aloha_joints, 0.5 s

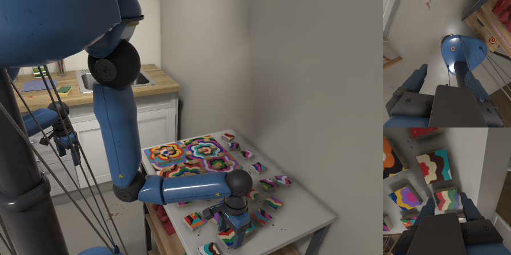R joints 61 -5 111 0 -106 -38, 233 -498 874, 0 0 -100, -40 -92 0, 65. L joints 7 -49 143 0 -94 -7, 147 224 906, 0 0 -100, 0 -100 0, 94. Torso joints 746. Base. Camera -293 -671 1571, 73 47 -49, 56 -83 5
[0.121, -0.864, 2.498, 0.000, -1.634, -0.121, 1.00, 1.073, -0.086, 1.937, -0.002, -1.848, -0.659, 0.69, 0.746, 0.000, 0.000, 0.000]

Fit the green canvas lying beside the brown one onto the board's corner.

[0.120, -0.864, 2.498, 0.000, -1.635, -0.120, 1.00, 1.072, -0.089, 1.918, -0.002, -1.829, -0.657, 0.46, 0.746, 0.000, 0.000, 0.000]
